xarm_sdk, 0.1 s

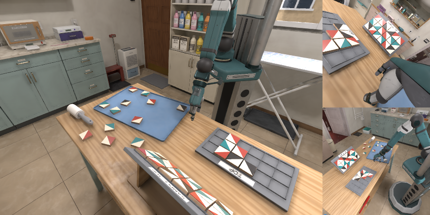R 358 399 75, -7 -3 -100, 66 75 -6, 40, tips 15 9 125, 15 84 126, 6 43 74. Base. Camera 615 986 554, -12 -81 -58, -99 15 -1
arm.set_servo_cartesian([357.5, 399.2, 75.0, -176.3, -1.7, 138.7])
arm.set_gripper_position(350)
arm.move_thumb(15.1, 9.2, 124.6)
arm.move_index(15.3, 84.4, 125.7)
arm.move_middle(6.3, 43.2, 73.9)
base.move(0.0, 0.0, 0.0)

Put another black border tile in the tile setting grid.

arm.set_servo_cartesian([372.4, 344.1, 74.9, -177.7, 2.6, 139.7])
arm.set_gripper_position(354)
arm.move_thumb(14.8, 9.5, 124.5)
arm.move_index(15.3, 84.7, 125.7)
arm.move_middle(6.3, 44.0, 73.2)
base.move(-0.1, 0.0, 0.0)
